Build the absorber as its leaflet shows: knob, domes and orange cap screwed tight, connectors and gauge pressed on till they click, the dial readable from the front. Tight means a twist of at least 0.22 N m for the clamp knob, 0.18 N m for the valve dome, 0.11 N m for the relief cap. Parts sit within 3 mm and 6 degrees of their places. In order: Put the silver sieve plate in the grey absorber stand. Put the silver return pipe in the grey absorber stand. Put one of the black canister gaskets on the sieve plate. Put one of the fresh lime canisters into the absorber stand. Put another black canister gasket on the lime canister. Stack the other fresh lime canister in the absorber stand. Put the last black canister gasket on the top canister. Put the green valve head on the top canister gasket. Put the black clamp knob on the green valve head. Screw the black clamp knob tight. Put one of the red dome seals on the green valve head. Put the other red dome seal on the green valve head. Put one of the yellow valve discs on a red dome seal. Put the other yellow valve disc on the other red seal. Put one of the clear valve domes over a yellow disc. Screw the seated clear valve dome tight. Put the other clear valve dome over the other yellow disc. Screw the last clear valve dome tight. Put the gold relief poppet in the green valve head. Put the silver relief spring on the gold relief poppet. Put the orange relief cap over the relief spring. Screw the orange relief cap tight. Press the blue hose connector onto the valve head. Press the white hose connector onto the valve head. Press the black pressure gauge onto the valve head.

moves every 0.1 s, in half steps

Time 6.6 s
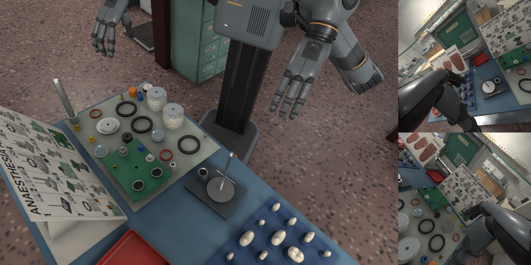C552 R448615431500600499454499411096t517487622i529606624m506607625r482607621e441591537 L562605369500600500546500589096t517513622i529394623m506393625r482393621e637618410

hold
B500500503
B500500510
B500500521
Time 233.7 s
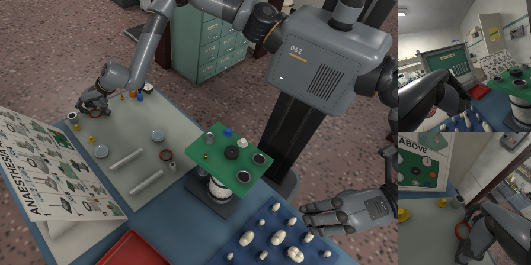C552 R417682418500600500403500523025t517518608i526574609m506544575r487540566e492589475 L566626303445582516577544546000t516462623i524451624m506450624r487449621e672656338

Rt501502499i500498499m500500499 Li500498500
Rt501504499i500496499m500500497r500500497 Li500498500
Rt501506499i500495499 Li500498500
R501500502m500500497r500500497 Li500498500
R501494502t500506499i499494499m500500497r500500497 Li500498500
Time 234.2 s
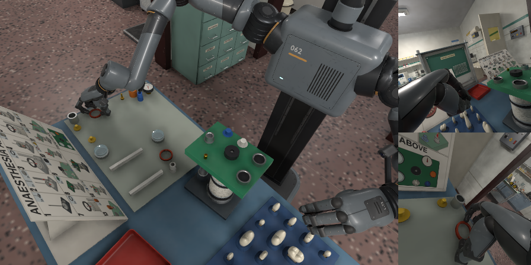C552 R418682418500600500403500523024t517519607i526574608m506544572r487540564e492589475 L566626303445582516577544546000t516462623i524451624m506450624r487449621e672656338

R501484502t500505499i500495499m500500497r500500497 Li500498500
R500466500m500500497 Li500498500
R500456500t501504500m500500497r500500497 Li500498500
R500462500t501503500i500497499m500500497 Li500498500
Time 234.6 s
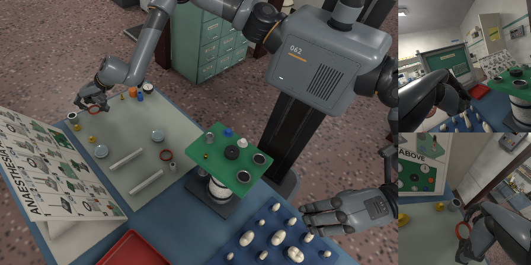C552 R418676418500600500403500523023t517519607i526574609m506544568r487540560e493587477 L566626303445582516578544546000t516462623i524451624m506450624r487449621e672656338

R500474500t501502500r500501498 Li500498500
R499488498r500501500 Li500498500
R500496500m500500501 Li500498500
Li500498500
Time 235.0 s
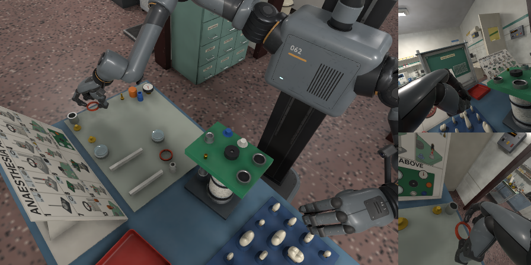C552 R418672419500600500403500523024t517519608i526573609m506544566r487541559e494586478 L566626303445582516578544546000t516462623i524451624m506450624r487449621e672656338

Li500498500
Li500498500
Li500498500
R501500497 Li500498500
R509494491500498500500 Li500498500
R523484483500496500500 Li500498500
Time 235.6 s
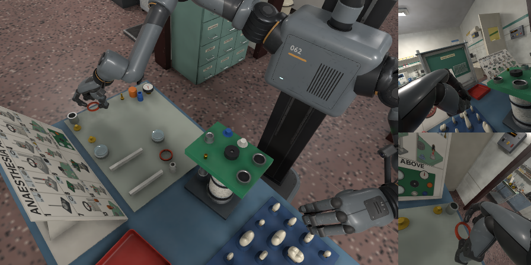C552 R418672418500600500403500523024t517519608i526573609m506544567r487541559e494586478 L566626303445582516578544546000t516462623i524451624m506450624r487449621e672656338

R543472469500494500500 Li500498500
R558462455500494500500 Li500498500
R569454445500492500500t501503499r500500501 Li500498500
R574452441502490499500t501504499i500496499r500501500 Li500498500
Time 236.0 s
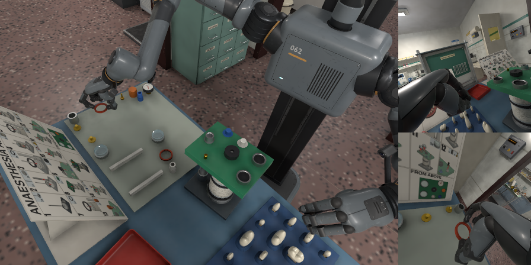C552 R430664409500600500402500518024t517519608i526573609m506544567r487541559e495584480 L566626303445582516578544546000t516462623i524451624m506450624r487449621e672656338

R576452440501490497500m500500499 Li500498500
R576452440499490498500t500504499e499486489 Li500498500
R576452440500490500500t500505499i499495499r500500499e499480483 Li500498500
R576452440502492499500i499494499m500501499 Li500498500
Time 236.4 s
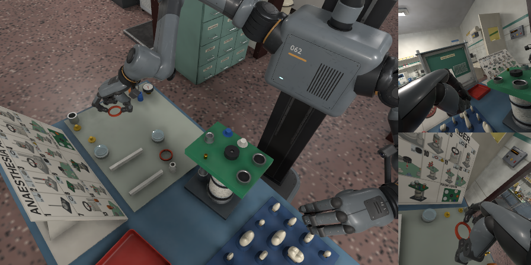C552 R446654396500600500401500510023t517519608i526573609m506544566r487542559e495581479 L566626303445582516578544546000t516462623i524451624m506450624r487449621e672656338

R577452439501492497500t501506499m500501498r500500498 Li500498500
R576452440501490497500i499493498 Li500498500
R574452441500490500500t501507499m500500498 Li500498500
R576452440500490500500 Li500498500
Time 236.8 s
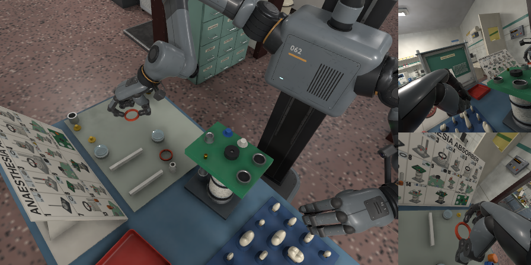C552 R461644384500600500400500504024t517519608i526573609m506545565r487542557e494578472 L566626303445582516578544546000t516462623i524451624m506450624r487449621e672656338

R576452440499490498500 Li500498500
R576452440501490497500e498474448 Li500498500
R576452440502490499500 Li500498500
R576452440500492500500 Li500498500
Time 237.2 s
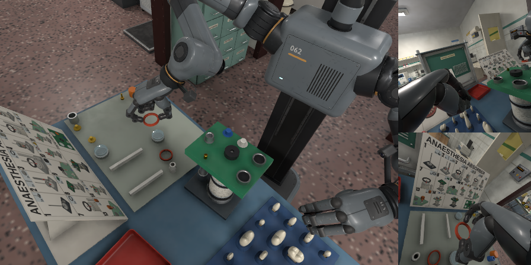C552 R478634371501600500400501497023t516519608i526573609m506545564r487542557e493573461 L566626303445582516578544546000t516462623i524451624m506450624r487449621e672656338

R576454440499492498500 Li500498500
R577458439499490498500 Li500498500
R579464438500490500500e512472428 Li500498500
R581472437500490500500e518472425 Li500498500
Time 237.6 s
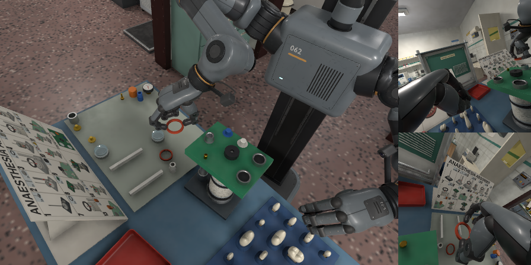C552 R495624358501600500401501490023t516519608i526573609m506545564r487542557e494568446 L566626303445582516578544546000t516462623i524451624m506450624r487449621e672656338

R582478435499490498500e521478424 Li500498500
R582484435499490498500 Li500498500
R582490435499490498500 Li500498500
R586494433500490500500 Li500498500
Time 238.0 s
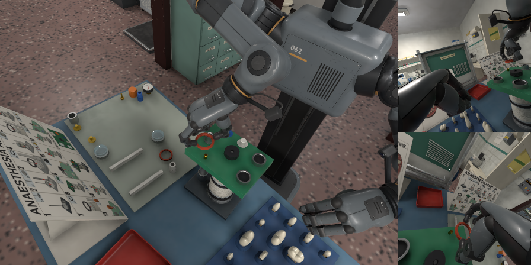C552 R515620341501600500402501482023t516519608i526573609m506545564r487542557e500565429 L566626303445582516578544546000t516462623i524451624m506450624r487449621e672656338

R584498434500490500500e544492420 Li500498500
R583502437499490498500e545496426 Li500498500
R570512447499492498500e539504437 Li500498500
R550522461e530508451 Li500498500
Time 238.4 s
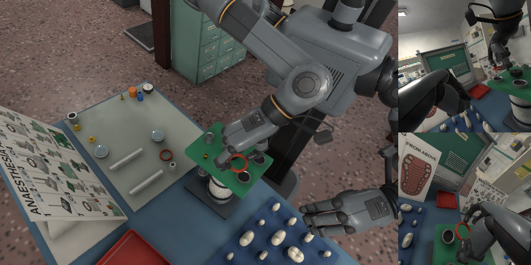C552 R532621328502600501403502475023t516519608i526573609m506545564r487542557e509564412 L566626303445582516577544546000t516462623i524451624m506450624r487449621e672656338

R524528480498498501500 Li500498500
R506528495 Li500498500
R501516502499498498500 Li500498500
Li500498500
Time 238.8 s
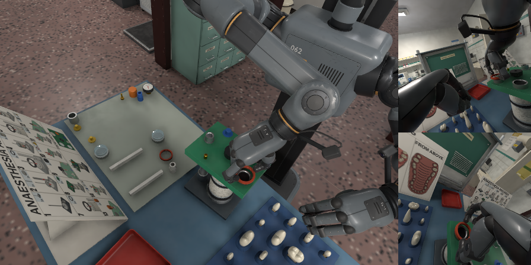C552 R536626325501600500403501474023t516519608i526573609m506545564r487542557e511566408 L566626303445582516578544546000t516462623i524451624m506450624r487449621e672656338

R500500500 Li500498500
Li500498500
Li500498500
Li500498500
Li500498500
Li500498500
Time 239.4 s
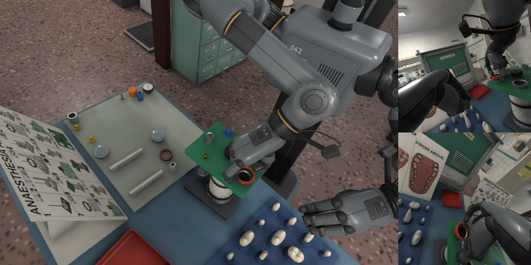C552 R536626325502600500403502474023t516519608i526573609m506545564r487542557e511566408 L566626303445582516578544546000t516462623i524451624m506450624r487449621e672656338

R499500503499500503500 Li500498500
R499504503496500506500 Li500498500
R499508503494500507500 Li500498500
R498514501496500506500 Li500498500
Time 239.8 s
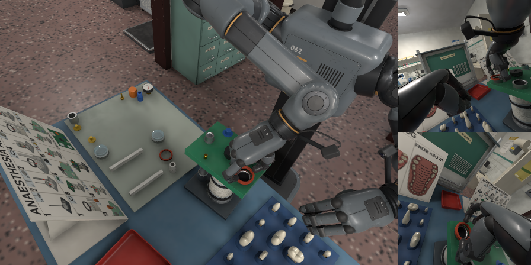C552 R535627325498600498403498474023t516519608i526573609m506545564r487542557e510566409 L566626303445582516578544546000t516462623i524451624m506450624r487449621e672656338

R498518501 Li500498500
R500518500t502507499i499493497r500501499 Li500498500
R500516500 Li500498500
R500516500 Li500498500
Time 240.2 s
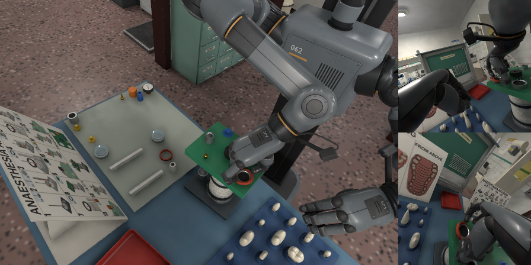C552 R535629325497600497404496474024t516519608i526573608m506545564r486543557e510567408 L566625303445582516577544546000t516462623i524451624m506450624r487449621e672656338

Li500498500
Li500498500
Li500498500
Li500498500
Li500498500
Rt502505499i500495499 L499500498i500498500
Rt501501500i500498500 Li500498500
Rt500499500i500501500 Li500498500
Rt500498500i500501500 Li500498500
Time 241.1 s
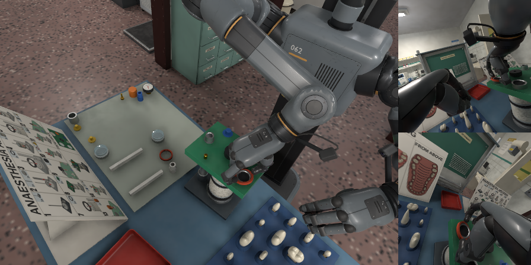C552 R535629325497600497404496474024t516519607i526574608m506545564r486543556e510567408 L566625304445582516577544546000t516462623i524451624m506450624r487449621e672656338

Rt500497500i500502500 Li500498500
Rt500497500i500503500 Li500498500
Rt500496502i500504503 Li500498500
Li500498500
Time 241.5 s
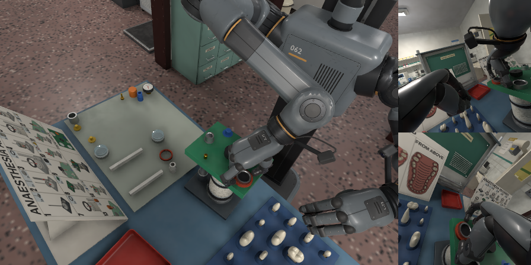C552 R535631325497600498404496474029t516516608i527577608m506545564r486543556e510568408 L566625303445582516578544546000t516462623i524451624m506450624r487449621e672656338

Li500498500
Rt500498502 Li500498500
R500498500t500498502 Li500498500
R500488500 Li500498500
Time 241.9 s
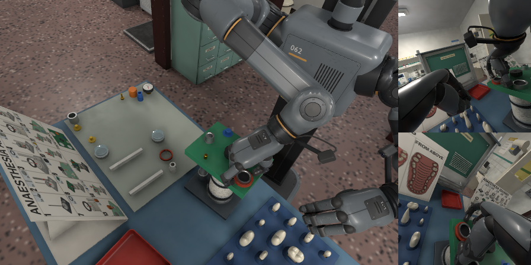C552 R535630325497600498404497474031t516514609i527579611m506545564r486543556e510567408 L566625303445582516578544546000t516462623i524451624m506450624r487449621e672656338

R497472504t500497502m500499503r500499502 Li500498500
R488454512500496500500t500499501i500501501m500500506r500499505 Li500498500
R474450525500492500500t501500500m500500506r500499505 Li500498500
R451468550500484500500m500500506r500499505e461484576 Li500498500
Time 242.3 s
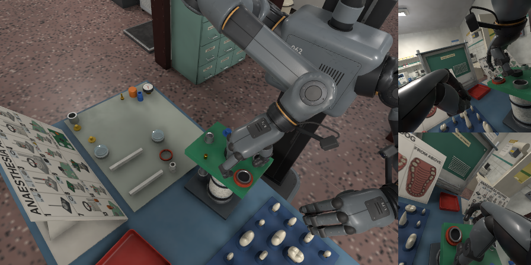C552 R532622328497600498404497471034t516512611i527580611m506544569r487542560e508565413 L566626303445582516577544546000t516462623i524451624m506450624r487449621e672656338

R430488568500476500500m500500505r500499505e447496603 Li500498500
R421498577502472499500m500500504r500499504e444508619 Li500498500
R421502577502474499500m500500503r500499503e452516624 Li500498500
R423504576502474499500r500499502e465522627 Li500498500
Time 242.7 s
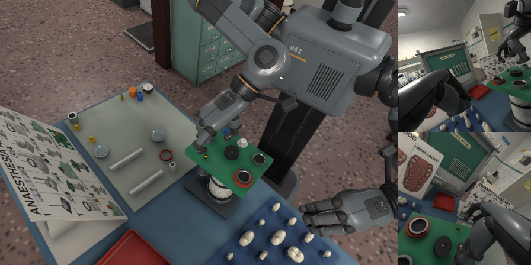C552 R519620342498600498411497455033t517513611i527580612m506544574r487541565e497566438 L566625303445582516578544546000t516462623i524451624m506450624r487449621e672656338

R424510573502472499500e478528627 Li500498500
R426524573502470499500e490532624 Li500498500
R430540568502470499500 Li500498500
R437558563502472499500 Li500498500
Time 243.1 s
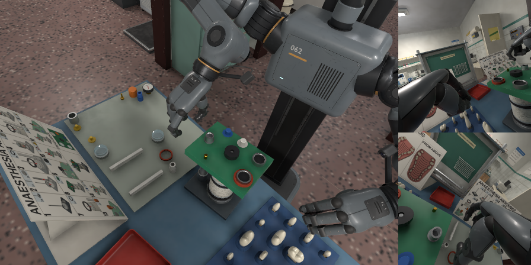C552 R500626360499600498424498435033t517513611i527580612m506544575r487540567e494572465 L566625303445582516578544546000t516462623i524451624m506450624r487449621e672656338

R444572555502472499500 Li500498500
R452584545502474499500 Li500498500
R461592538502478499500 Li500498500
R468598531501482497500 Li500498500
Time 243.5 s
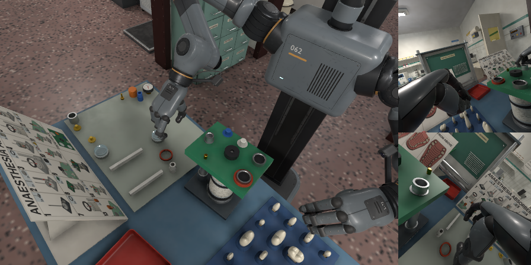C552 R489644370499600500439499421033t517513611i527580612m506544575r487540567e496580480 L566625303445582516578544546000t516462623i524451624m506450624r487449621e672656338

R476600525499486498500 Li500498500
R485596516500490500500 Li500498500
R493586508 Li500498500
R497562504 Li500498500
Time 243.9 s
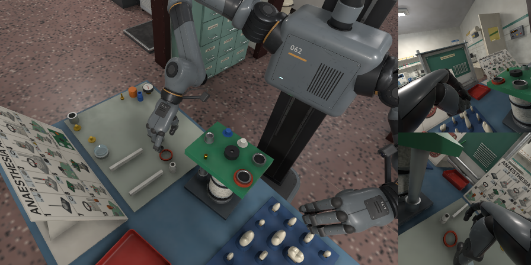C552 R486664374500600500445500416033t517513611i527580612m506544575r487540567e495585480 L566625303445582516578544546000t516462623i524451624m506450624r487449621e672656338

R499538503e494506487 Li500498500
R500516500 Li500498500
R502502499 Li500498500
Li500498500
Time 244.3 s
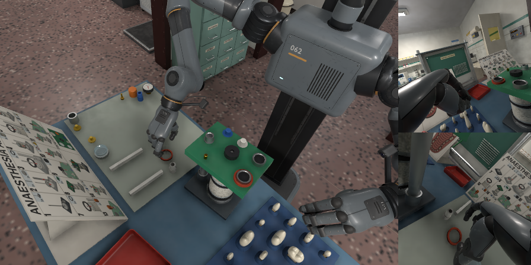C552 R486670374500600500445500416033t517513611i527580612m506544575r487540567e494586478 L566626303445582516578544546000t516462623i524451624m506450624r487449621e672656338

Li500498500
Li500498500
R500500500 Li500498500
Li500498500
Li500498500
R500502500 Li500498500
R497514499 Li500498500
R497530499 Li500498500
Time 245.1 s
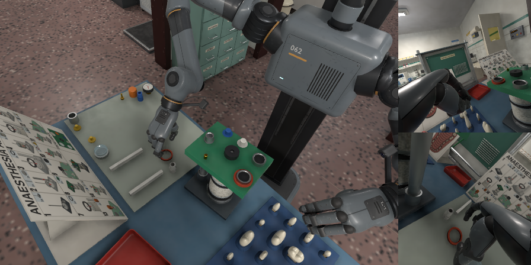C552 R485671374500600500445500417033t517513611i527580612m506544575r487540567e493586478 L566625303445582516578544546000t516462623i524451624m506450624r487449621e672656338

R497544499 Li500498500
R497550499 Li500498500
R500542500 Li500498500
R501528502 Li500498500
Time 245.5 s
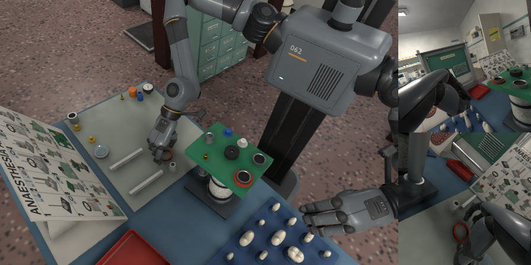C552 R485680374500600500445500416033t517513611i527580612m506544575r487540567e491590474 L566626303445582516578544546000t516462623i524451624m506450624r487449621e672656338

R500512500 Li500498500
Li500498500
Li500498500
Li500498500
R501506502t500503498i500497498 Li500498500
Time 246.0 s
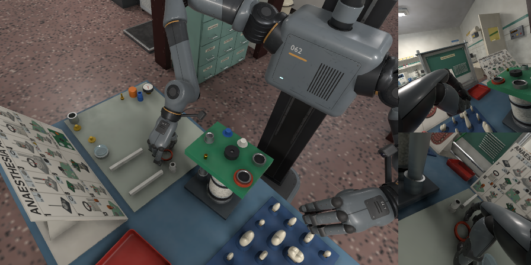C552 R485681374500600500445500417033t517513610i527579611m506544575r487540567e491591474 L566625303445582516578544546000t516462623i524451624m506450624r487449621e672656338

R501508502t500505498i500495498 Li500498500
R500508500t500505498 Li500498500
Rt500504499i500496499 Li500498500
Rt500505500i500496500 Li500498500
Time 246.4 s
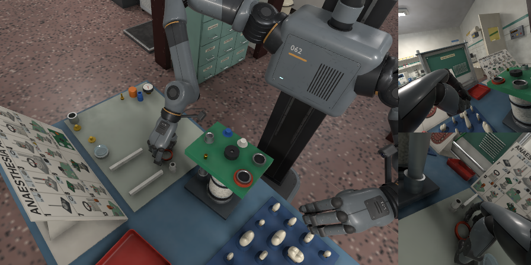C552 R485682374500600500445500417026t517517608i527575609m506544575r487540567e491591474 L566626303445582516578544546000t516462623i524451624m506450624r487449621e672656338

Rt500501500i500499500 Li500498500
Rt500503499i500497499m500500498r500500499 Li500498500
Rt501504499i500495499m500500497r500500497 Li500498500
Rt501505499 Li500498500
Rt501506499i500494499m500500497r500500497 Li500498500
R501494502m500500497r500500497 Li500498500
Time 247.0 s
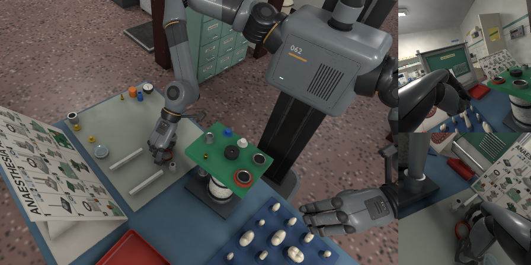C552 R485682374500600500445500416023t517519607i526573608m506544572r487540564e491591474 L566626303445582516578544546000t516462623i524451624m506450624r487449621e672656338

R501482502i499494499m500500497r500500497 Li500498500
R500466500m500500497r500500497 Li500498500
R499458498t500506499i499493498m500500497r500500497 Li500498500
R500462500 Li500498500
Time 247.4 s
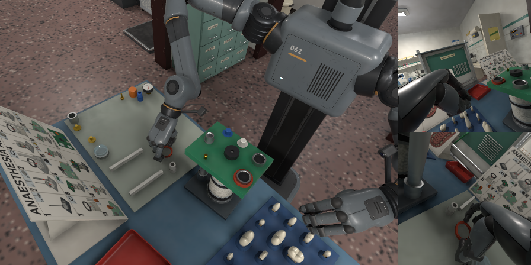C552 R485676374500600500445500417023t517519608i526573609m506544568r487540560e492589476 L566626303445582516578544546000t516462623i524451624m506450624r487449621e672656338

R500474500m500500497r500501498 Li500498500
R498488501 Li500498500
R500496500 Li500498500
Rt502506499m500501498r500501499 Li500498500
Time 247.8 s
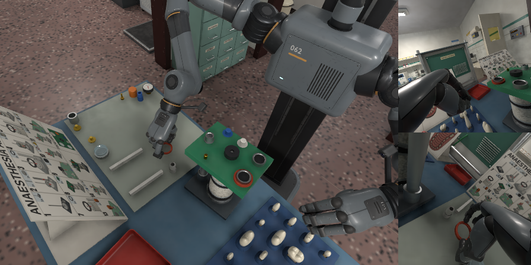C552 R485673374500600500445500417023t516519608i526573609m506544565r487541558e493587477 L566626303445582516578544546000t516462623i524451624m506450624r487449621e672656338

Li500498500
R500498500 Li500498500
R500488500r500501499 Li500498500
R500472500500498500500 Li500498500
